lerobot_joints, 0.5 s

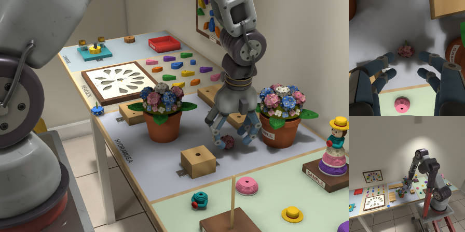R joints -15 44 114 23 21 3, 753 171 46, 1 15 -99, 99 -16 -1, 44, tips 18 -30 146, 18 30 147, -18 29 147, -18 -30 147. Torso joints 449. Base. Camera 304 -577 585, 33 81 -48, 92 -39 -4
{"j1.pos": -15.5, "j2.pos": 43.9, "j3.pos": 113.6, "j4.pos": 22.9, "j5.pos": 20.9, "j6.pos": 3.2, "grip.pos": 35, "thumb_x.pos": 18.1, "thumb_y.pos": -29.7, "thumb_z.pos": 146.3, "index_x.pos": 18.4, "index_y.pos": 29.9, "index_z.pos": 147.0, "middle_x.pos": -18.4, "middle_y.pos": 29.3, "middle_z.pos": 146.6, "ring_x.pos": -18.4, "ring_y.pos": -29.7, "ring_z.pos": 146.5, "t1.pos": 449.0, "forward.pos": 0.0, "left.pos": 0.0, "turn_left.pos": 0.0}

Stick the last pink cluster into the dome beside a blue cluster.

{"j1.pos": -15.8, "j2.pos": 47.1, "j3.pos": 112.8, "j4.pos": 25.6, "j5.pos": 18.8, "j6.pos": 0.3, "grip.pos": 33, "thumb_x.pos": 18.1, "thumb_y.pos": -29.2, "thumb_z.pos": 146.3, "index_x.pos": 18.4, "index_y.pos": 29.7, "index_z.pos": 147.1, "middle_x.pos": -18.4, "middle_y.pos": 28.3, "middle_z.pos": 146.6, "ring_x.pos": -18.4, "ring_y.pos": -28.6, "ring_z.pos": 146.5, "t1.pos": 449.0, "forward.pos": -0.1, "left.pos": 0.0, "turn_left.pos": 0.0}
